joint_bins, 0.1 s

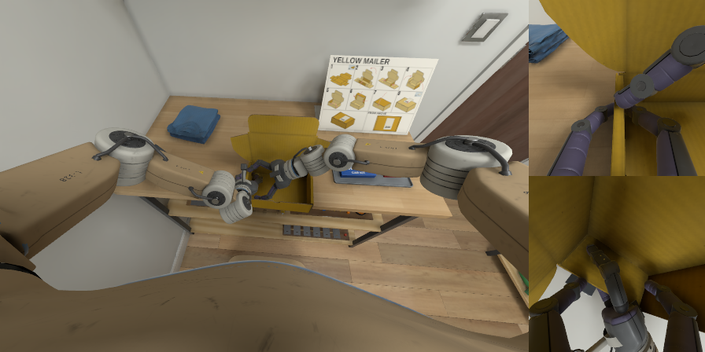R joints 70 13 -104 77 -24 8 -61, 393 67 64, 1 75 -66, -86 -33 -39, 85, tips 0 -52 146, 0 49 147. L joints 66 10 -118 95 -30 -81 -122, 449 98 32, 82 1 -57, 1 -100 0, 5, tips 0 17 144, 0 -4 148. Torso joints 546. Base. Head 5 57. Camera 86 5 602, 54 5 -84, 8 -100 0

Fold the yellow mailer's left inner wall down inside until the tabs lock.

128 128 128 128 128 128 128 141 128 129 128 128 128 128 128 128 128 128 128 128 128 0 128 128 128 128 128 128 128 128 128 128 128 128
